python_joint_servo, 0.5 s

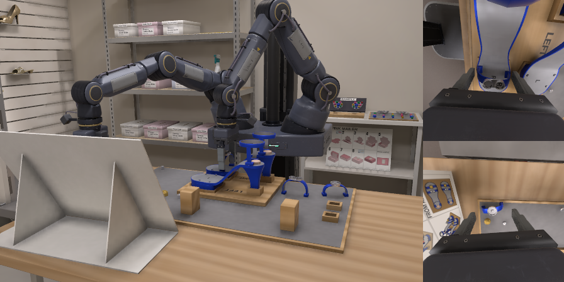R joints 9 70 -11 28 -9 78 71, 675 -352 884, 0 0 -100, -99 -12 0, 82. L joints -49 55 -18 103 -2 35 129, 382 -46 855, -1 0 -100, 100 0 -1, 85. Torso joints 530. Base. Camera 1524 409 1199, -89 -40 -22, -40 91 -2
right.servo_j([0.164, 1.216, -0.198, 0.489, -0.160, 1.362, 1.247])
right.gripper.move(0.082)
left.servo_j([-0.862, 0.965, -0.311, 1.803, -0.031, 0.617, 2.256])
left.gripper.move(0.085)
torso.move(0.530)
base.move(0.000, 0.000, 0.000)

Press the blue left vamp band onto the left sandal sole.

right.servo_j([0.164, 1.217, -0.198, 0.490, -0.160, 1.361, 1.247])
left.servo_j([-0.837, 0.739, -0.283, 1.812, -0.128, 0.820, 2.107])
left.gripper.move(0.080)
torso.move(0.531)
